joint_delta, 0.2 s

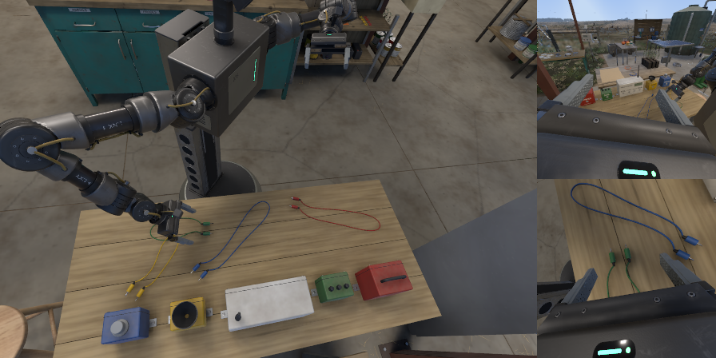R joints 48 120 -114 135 3 2 -129, 199 -473 89, 52 32 -79, 52 -85 0, 110. L joints 99 54 -57 144 -35 -7 -66, 386 66 526, 32 -94 -11, -93 -29 -23, 110. Torso joints 734. Camera 516 -709 1020, -15 51 -85, 88 46 12

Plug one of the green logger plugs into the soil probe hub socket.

R512444483488511461496460
